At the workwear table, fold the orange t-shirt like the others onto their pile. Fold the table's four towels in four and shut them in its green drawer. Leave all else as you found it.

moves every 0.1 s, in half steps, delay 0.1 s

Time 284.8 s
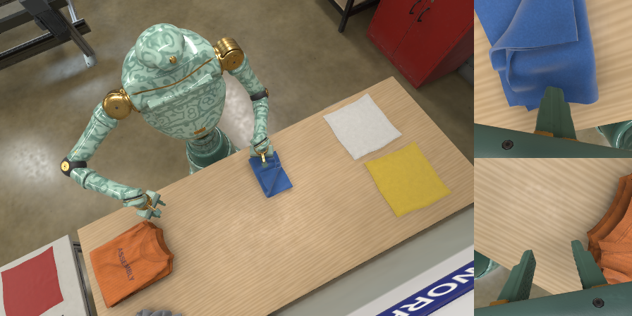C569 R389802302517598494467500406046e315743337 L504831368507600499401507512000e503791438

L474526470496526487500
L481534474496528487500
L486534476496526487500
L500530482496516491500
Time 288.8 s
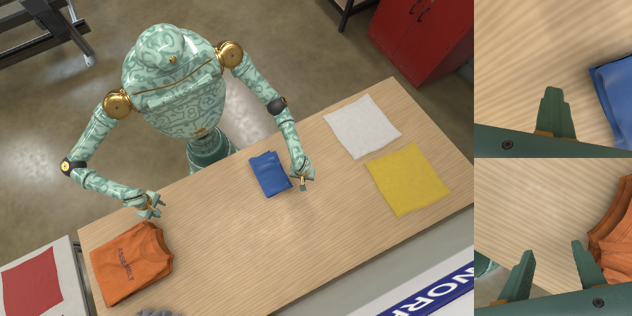C569 R389802302517598494467500406046e315743337 L555829340517598496405518524000e524770412

L476500510502514504500
L454502520505528506535
L445502524505534506500
L443504525503534507517
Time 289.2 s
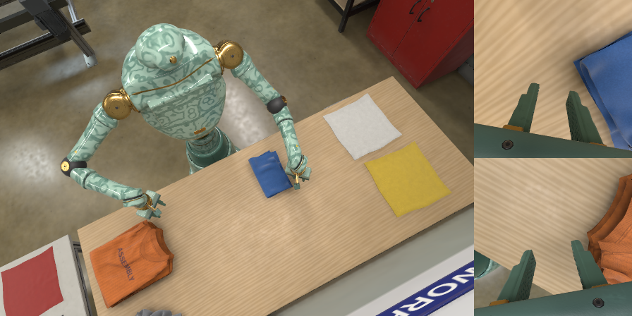C569 R389802302517598494467500406046e315743337 L547829344513599495410514540035e524773417

L442504526504536509500
L443504525506536508518
L443504525506534508500
L443504525504534509507
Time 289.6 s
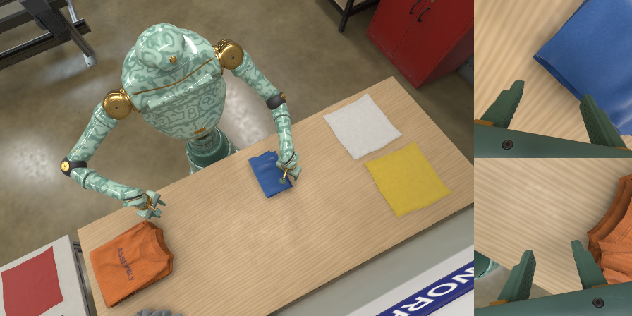C569 R389802302517598494467500406046e315743337 L535830349507600496422508563070e524776423

L450510526505534506500
L458516527504532505506
L461518525504530505500
L463518525504530503507
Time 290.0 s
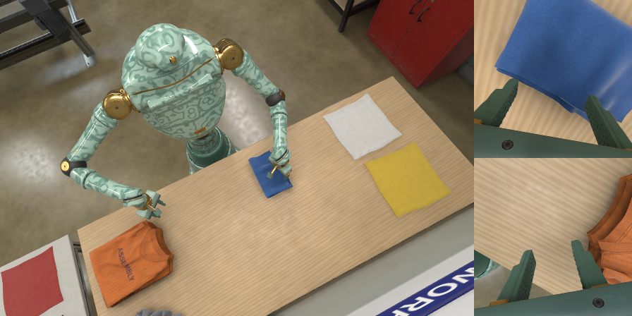C569 R389802302517598494467500406046e315743337 L525833354502600498440503580083e523778428

L463518525505532502500
L465522524504530503500
L478532515504516503500
L494540505
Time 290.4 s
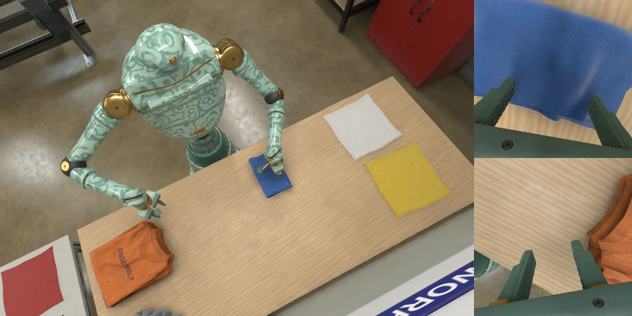C569 R389802302517598494467500406046e315743337 L518839359500600500456500590090e522780431

L498528501500500500500
hold
hold
L501498502
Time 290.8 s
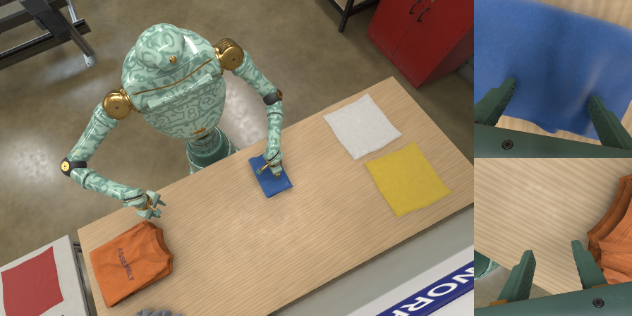C569 R389802302517598494467500406046e315743337 L518842359500600500456500590090e521781431

hold
hold
L500504500
L500510500
L500512500
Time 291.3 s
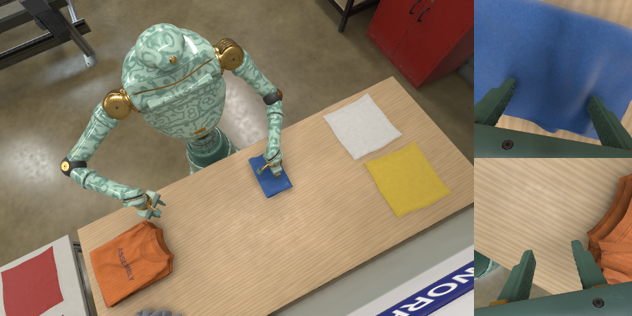C569 R389802302517598494467500406046e315743337 L518843359500600500456500590090e520781431

L500510500
L500506500
hold
hold
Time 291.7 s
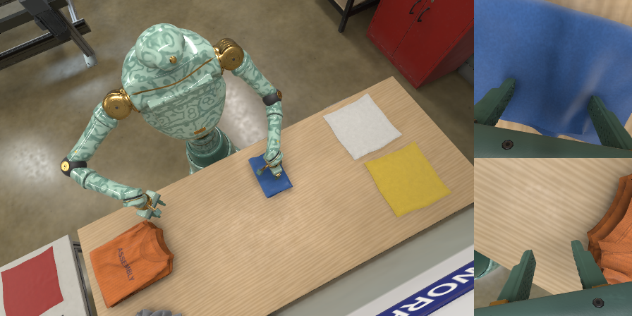C569 R389802302517598494467500406046e315743337 L518845359500600500456500590090e520781431

L518500509
L536500518
L544500523
L544500523
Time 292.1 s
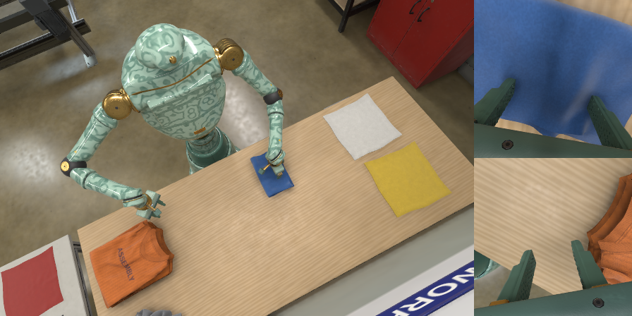C569 R389802302517598494467500406046e315743337 L523845361500600500456500590090e523780433

L544500521
L544500521
L544500521
L544500521
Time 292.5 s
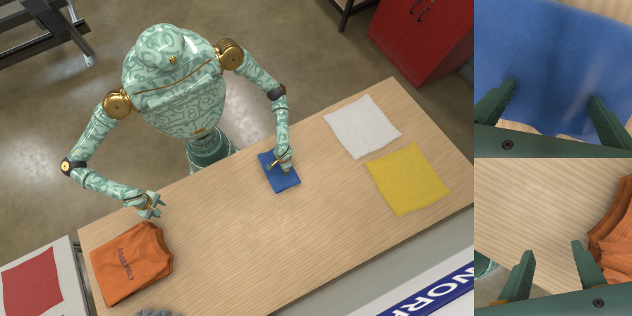C569 R389802302517598494467500406046e315743337 L533845366500600500456500590090e526777437

L544498521
L544498521
L544500521
L542500522
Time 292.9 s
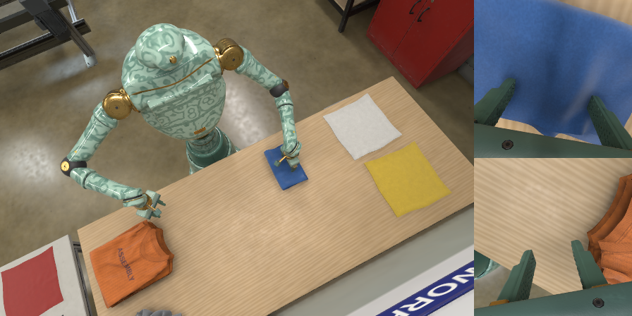C569 R389802302517598494467500406046e315743337 L542845370500600500456500590090e529775440

L542500522
L544500523
L544500521
L544498521
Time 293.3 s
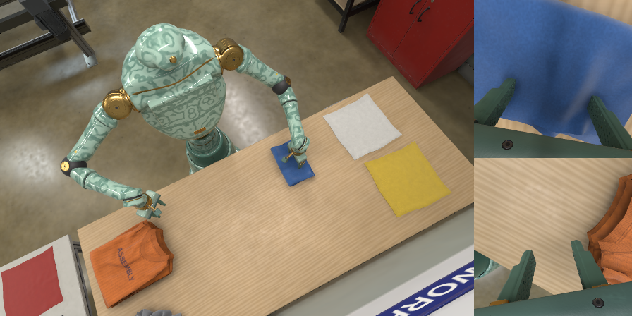C569 R389802302517598494467500406046e315743337 L552845375500600500456500590090e532772443

L544498521
L544498521
L544500521
L541500520
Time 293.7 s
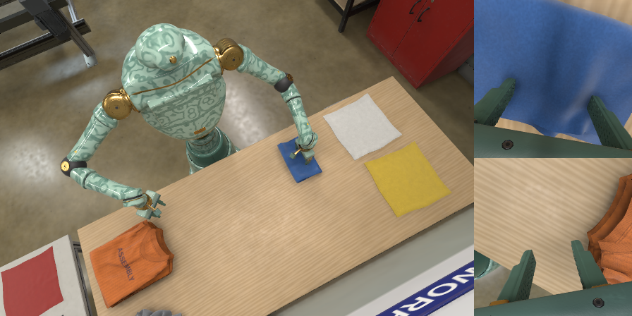C569 R389802302517598494467500406046e315743337 L561845379500600500456500590090e534770444

L542498522
L544498521
L544500521
L544500521
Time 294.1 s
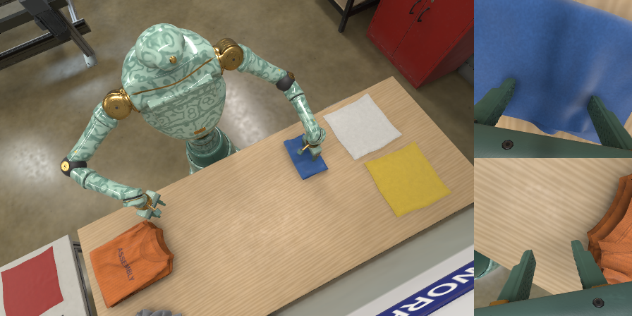C569 R389802302517598494467500406046e315743337 L570845384500600500456500590090e536768444

L544500521
L540498518
L524498513
hold
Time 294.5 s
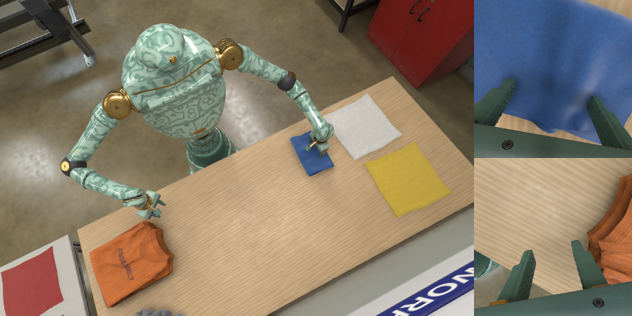C569 R389802302517598494467500406046e315743337 L579845388500600500456500590090e537766442

L501500502
hold
hold
hold
L497474499
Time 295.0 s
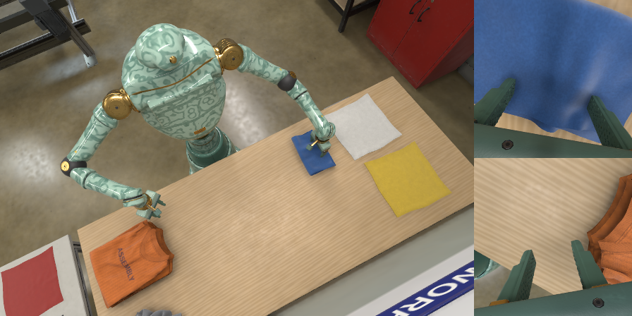C569 R389802302517598494467500406046e315743337 L579845388500600500456500590090e537766443

L495448498
L495438498e510484522
L492440497501498502490
L481444483500490500500
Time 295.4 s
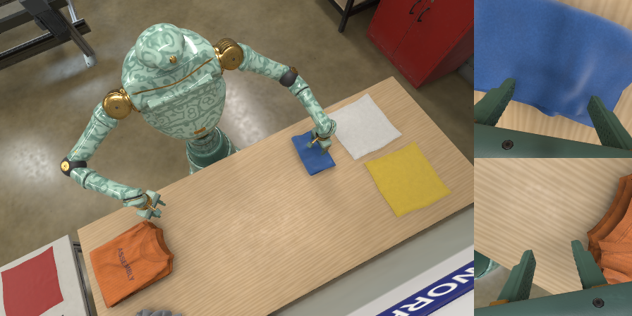C569 R389802302517598494467500406046e315743337 L578833388500600500456500590082e539763447

L470450470497478499488
L465454464496474497500
L464454462496472497490
L464456462496472497500
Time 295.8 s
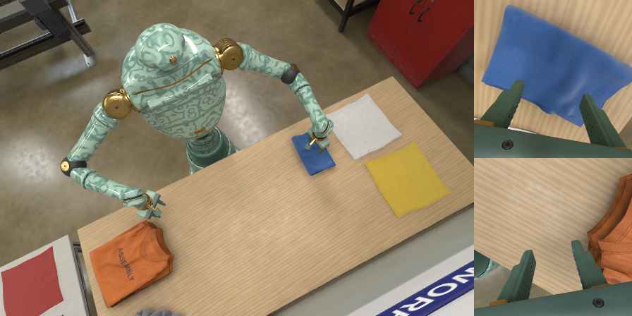C569 R389802302517598494467500406046e315743337 L571822380503600498440504580060e541761448

L465456464496472497491
L464454462495472498500
L465454464495474498490
L465454464497474499500
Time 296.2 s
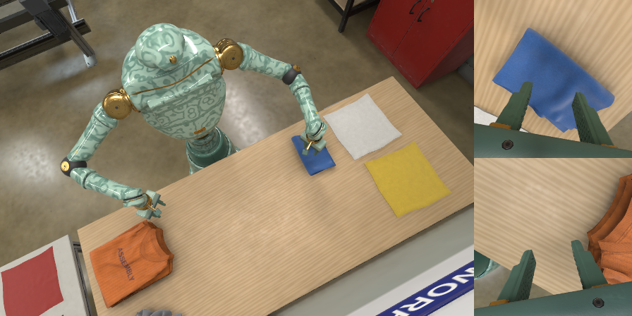C569 R389802302517598494467500406046e315743337 L563812372506600495425508566041e542759445

L466458466497474499500
L479474479497484499500
hold
L500498500
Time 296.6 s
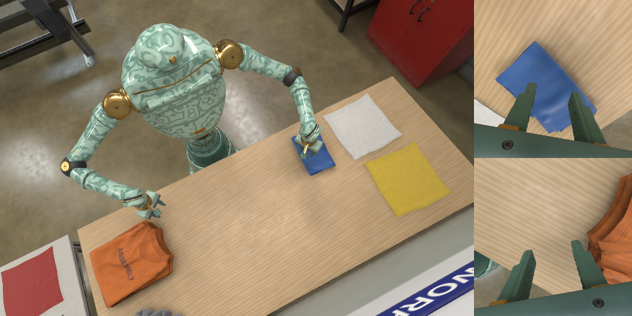C569 R389802302517598494467500406046e315743337 L559807367508600495418509556041e542758441

hold
hold
B502497495
B505491487
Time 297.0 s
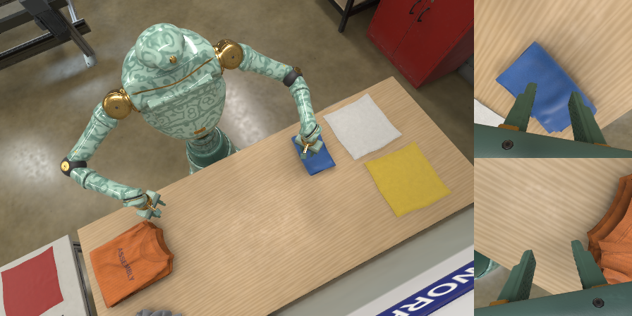C569 R388802302517598494466500406046e314743337 L558807366507600495418509557041e542758440

B509485478
B513479468
B515474459
B518468452
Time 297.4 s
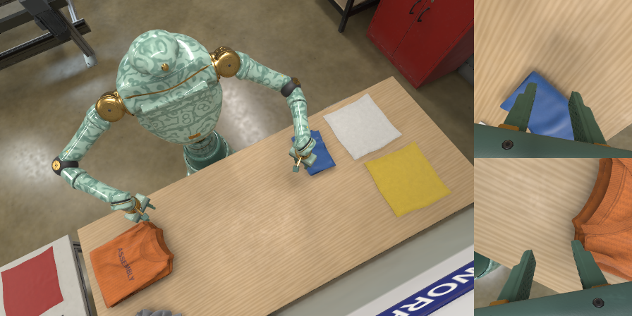C569 R371802296516598493458500409046e301743339 L547807345507600494424509564041e537758420

B521463445
B523460439
B524456433
B526453429
